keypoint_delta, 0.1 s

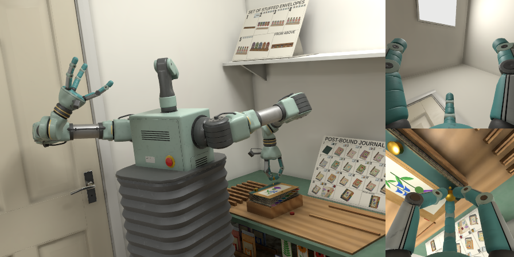R 300 621 2019, 0 100 -1, 69 1 73, 13, tips 0 -13 146, 13 7 146, -13 8 146. L -360 36 1567, 64 -75 16, 76 64 -8, 142, tips 0 82 147, 71 -41 147, -71 -41 147. Base. Camera 756, -2 17 98, 99 11 0

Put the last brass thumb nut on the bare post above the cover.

R499512500508500508491500490t500508496i489493494m512494494 L500500500 B500500500
